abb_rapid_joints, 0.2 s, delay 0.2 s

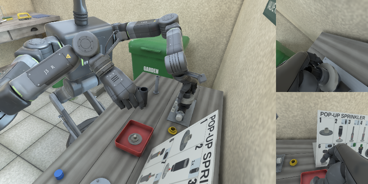R joints 89 48 -58 120 61 -88 88, 515 -136 191, 11 41 -90, 97 -26 0, 24, tips 15 20 124, 16 74 125, 7 44 74, -10 40 66, -22 39 59. L joints 114 15 -111 76 84 -105 137, 578 150 81, 0 0 -100, -16 -99 0, 79, tips 14 0 124, 21 -94 125, 4 -94 126, -13 -94 122, -28 -95 107. Torso joints 187. Base. Camera 769 -434 511, -52 63 -58, 76 65 2
T_ROB_R: MoveAbsJ [89.3,47.9,-57.5,120.3,61.4,-88.2,88.0], vmax, fine, tool0;
T_ROB_R: g_MoveTo 24.4;
T_ROB_R: Set_thumb [15.3,19.6,124.2];
T_ROB_R: Set_index [15.5,74.0,125.4];
T_ROB_R: Set_middle [6.6,44.0,74.0];
T_ROB_R: Set_ring [-9.9,40.2,65.8];
T_ROB_R: Set_little [-21.6,38.7,59.4];
T_ROB_L: MoveAbsJ [113.9,14.5,-110.8,76.1,83.7,-105.5,137.1], vmax, fine, tool0;
T_ROB_L: g_MoveTo 78.9;
T_ROB_L: Set_thumb [14.5,0.2,124.4];
T_ROB_L: Set_index [20.8,-93.6,125.5];
T_ROB_L: Set_middle [3.5,-93.7,125.6];
T_ROB_L: Set_ring [-12.6,-93.7,122.0];
T_ROB_L: Set_little [-27.7,-94.7,107.2];
Set_torso [187.4];
Set_base [0.0,0.0,0.0];

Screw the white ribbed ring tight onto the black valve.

T_ROB_R: MoveAbsJ [89.5,47.9,-57.4,120.3,61.6,-88.4,88.0], vmax, fine, tool0;
T_ROB_R: g_MoveTo 24.2;
T_ROB_R: Set_thumb [15.4,19.6,124.2];
T_ROB_R: Set_index [15.6,73.3,125.4];
T_ROB_R: Set_middle [6.6,44.0,74.1];
T_ROB_R: Set_ring [-10.0,40.2,65.7];
T_ROB_R: Set_little [-21.1,39.2,59.1];
T_ROB_L: MoveAbsJ [115.4,14.3,-112.9,76.8,85.2,-103.8,136.7], vmax, fine, tool0;
T_ROB_L: g_MoveTo 69.6;
T_ROB_L: Set_thumb [15.5,-4.8,124.4];
T_ROB_L: Set_index [20.8,-88.6,125.5];
T_ROB_L: Set_middle [3.5,-88.7,125.6];
T_ROB_L: Set_ring [-12.6,-89.7,122.0];
T_ROB_L: Set_little [-27.7,-90.7,109.2];
Set_torso [186.3];
